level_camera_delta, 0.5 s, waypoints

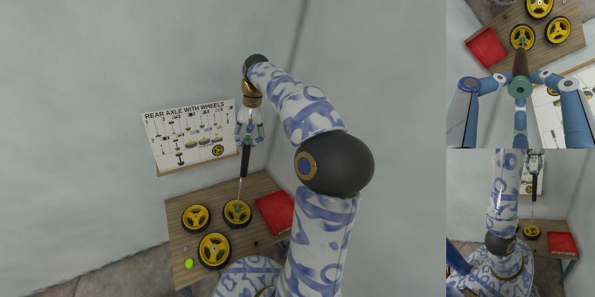R 92 357 480, 0 100 -1, -78 1 62, 27, tips 0 -22 145, 19 11 145, -18 11 145. Base. Camera 1572, 0 63 78, 100 0 0

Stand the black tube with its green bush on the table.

R552554466500500500485t500513494i483489491m517490491 B500500500
